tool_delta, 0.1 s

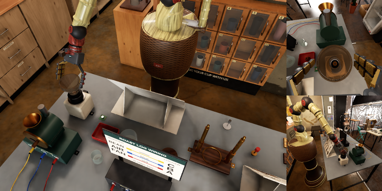R -408 810 735, -28 82 -49, -87 1 50, 132. Camera 1062, -2 78 62, 100 2 0

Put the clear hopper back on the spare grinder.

R500501491
